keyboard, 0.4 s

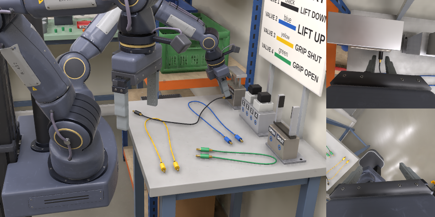R -43 333 728, 0 100 0, -41 0 -91, 110. L 244 600 1491, 33 94 8, 24 0 -97, 26. Base. Camera 663, 0 41 91, 100 -1 0

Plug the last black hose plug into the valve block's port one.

L> a69 r22 s16 q24
